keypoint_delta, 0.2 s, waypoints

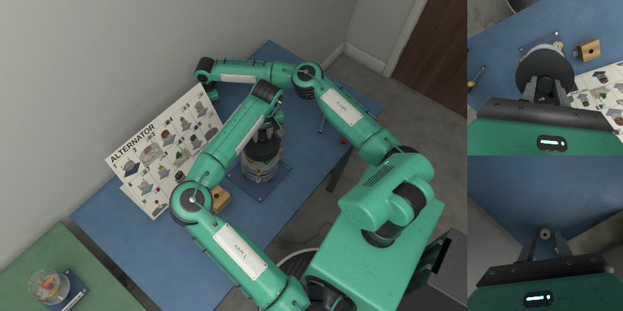R -121 1260 964, 0 100 0, 38 0 -93, 42. L 70 1053 679, -2 100 0, -96 -2 -29, 35. Camera 1306, -2 87 50, 100 2 0

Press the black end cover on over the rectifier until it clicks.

R500500500 L500514500509500502491500497
